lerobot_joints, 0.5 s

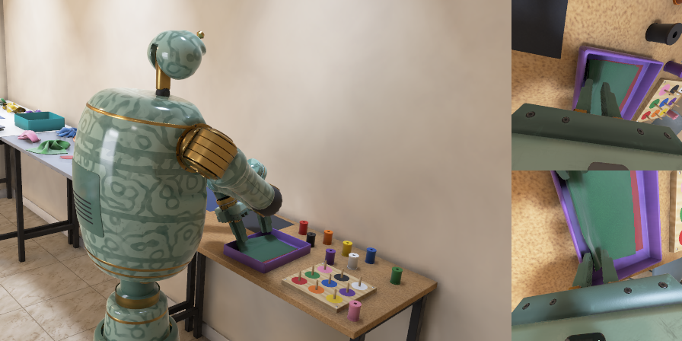R joints 61 -8 -91 78 87 -135 125, 402 43 34, 27 -34 -90, 13 -91 39, 16. L joints 49 17 -49 76 84 -94 -105, 528 64 34, 6 -39 -92, 14 -91 39, 16. Torso joints 349. Base. Camera -631 -1246 754, 61 74 -28, 78 -62 8
{"right_j1.pos": 60.7, "right_j2.pos": -7.7, "right_j3.pos": -90.9, "right_j4.pos": 78.4, "right_j5.pos": 87.4, "right_j6.pos": -135.0, "right_j7.pos": 124.7, "right_grip.pos": 15, "left_j1.pos": 48.5, "left_j2.pos": 17.0, "left_j3.pos": -48.7, "left_j4.pos": 76.0, "left_j5.pos": 84.3, "left_j6.pos": -94.0, "left_j7.pos": -104.7, "left_grip.pos": 14, "t1.pos": 348.7, "forward.pos": 0.0, "left.pos": 0.0, "turn_left.pos": 0.0}

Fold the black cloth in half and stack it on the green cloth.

{"right_j1.pos": 65.5, "right_j2.pos": -10.1, "right_j3.pos": -90.5, "right_j4.pos": 80.2, "right_j5.pos": 97.9, "right_j6.pos": -142.0, "right_j7.pos": 132.1, "right_grip.pos": 15, "left_j1.pos": 50.0, "left_j2.pos": 20.6, "left_j3.pos": -47.1, "left_j4.pos": 82.9, "left_j5.pos": 89.9, "left_j6.pos": -100.7, "left_j7.pos": -98.8, "left_grip.pos": 14, "t1.pos": 348.6, "forward.pos": 0.0, "left.pos": 0.2, "turn_left.pos": 0.0}
